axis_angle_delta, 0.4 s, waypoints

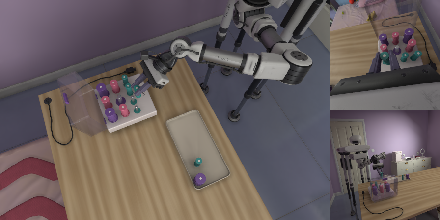R 809 -53 176, 76 -22 -62, -28 -96 -1, 22. Base. Camera 1021 330 959, -27 -29 -92, -73 68 0

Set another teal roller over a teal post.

position: 0.8 -2.9 0.2; rotation: 0.00 0.00 -1.00 3.5; gripper: 0.0
base: 0.0 0.0 0.0
